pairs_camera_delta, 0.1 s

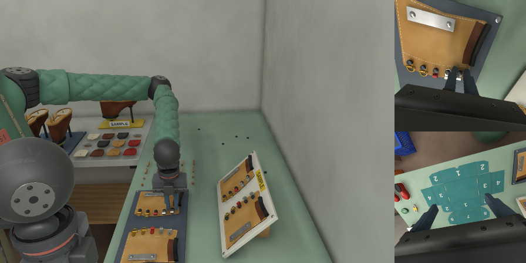R -166 237 412, 4 90 43, 1 -43 90, 110. L -85 254 1052, 4 90 43, 100 -4 -3, 16. Base. Camera 707, -4 -90 -43

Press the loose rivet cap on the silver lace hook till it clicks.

R: position x=+0 y=+0 z=+0 | L: position x=+0 y=+0 z=+1 grip=+9 | base forward=+0 left=+0 turn_left=+0.0
